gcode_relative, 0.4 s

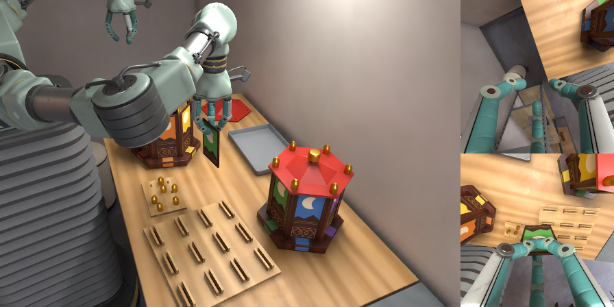R 434 -391 253, -2 -1 -100, -50 -87 2, 0, tips 0 -7 146, 5 2 146, -9 5 147. L 451 220 283, 0 0 -100, 0 -100 0, 43, tips 0 30 147, 25 -15 147, -25 -15 147. Base. Camera 60 -1008 713, 46 66 -60, 83 -55 4

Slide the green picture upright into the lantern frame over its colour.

T1 G91 G1 X26.5 Y103.2 Z42.0 A-0.3 B0.0 C1.3 S22.1
T2 G91 G1 X0.1 Y0.3 Z-0.1 A0.0 B0.0 C0.0 S43.6
